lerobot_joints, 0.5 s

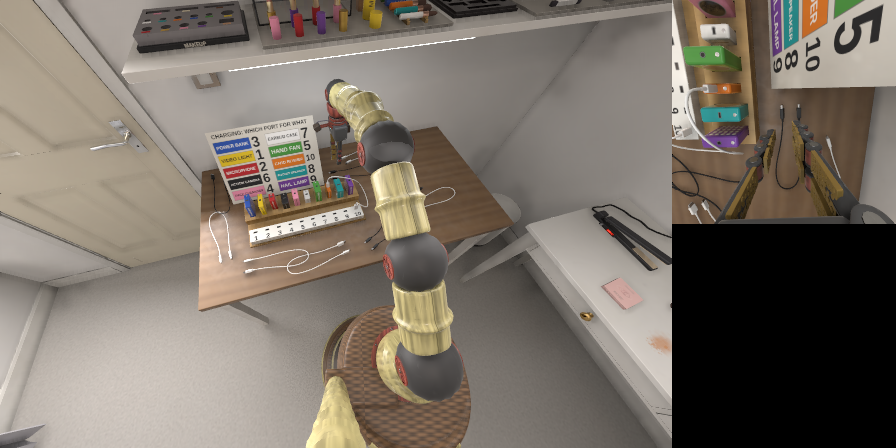R joints -14 50 6 53 0 70 87, 796 191 128, -1 -1 -100, 95 30 -1, 27. Torso joints 133. Base. Camera 50 194 828, 50 0 -86, 1 -100 0
{"j1.pos": -14.0, "j2.pos": 50.4, "j3.pos": 6.2, "j4.pos": 53.5, "j5.pos": -0.2, "j6.pos": 70.2, "j7.pos": 86.6, "grip.pos": 20, "t1.pos": 132.8, "forward.pos": 0.0, "left.pos": 0.0, "turn_left.pos": 0.0}

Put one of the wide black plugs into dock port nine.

{"j1.pos": -14.0, "j2.pos": 50.3, "j3.pos": 6.8, "j4.pos": 54.0, "j5.pos": -0.3, "j6.pos": 68.6, "j7.pos": 86.5, "grip.pos": 20, "t1.pos": 132.8, "forward.pos": 0.1, "left.pos": 0.0, "turn_left.pos": 0.0}
